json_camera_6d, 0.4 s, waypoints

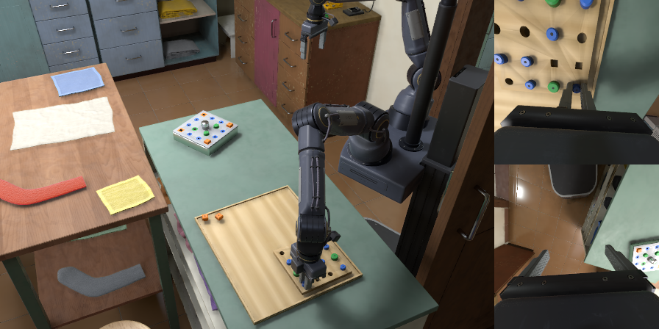R 259 -450 1876, 1 77 64, -67 47 -57, 110. L 167 336 1358, 1 77 64, 45 57 -69, 15. Base. Camera 1157, -1 -77 -64
{"right": {"position": [0.259, -0.450, 1.876], "rotation": [0.739, 0.424, -0.524, -0.674, 0.474, -0.566], "gripper": 0.110}, "left": {"position": [0.167, 0.336, 1.358], "rotation": [0.892, -0.295, 0.342, 0.451, 0.568, -0.688], "gripper": 0.015}, "base": [0.000, 0.000, 0.000]}

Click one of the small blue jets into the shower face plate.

{"right": {"position": [0.259, -0.450, 1.876], "rotation": [0.739, 0.425, -0.523, -0.674, 0.473, -0.567], "gripper": 0.110}, "left": {"position": [0.167, 0.328, 1.351], "rotation": [0.892, -0.293, 0.343, 0.451, 0.568, -0.688], "gripper": 0.000}, "base": [0.000, 0.000, 0.000]}
